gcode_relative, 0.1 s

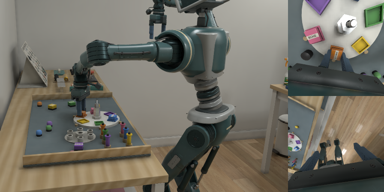R 378 -174 389, 0 0 -100, 0 -100 0, 110. L 455 354 47, 0 0 -100, -36 93 0, 31. Base. Camera -640 1410 557, 55 -79 -27, -82 -58 4

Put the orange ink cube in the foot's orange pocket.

T2 G91 G1 X0.0 Y0.0 Z0.0 A0.0 B0.0 C0.0 S46.0
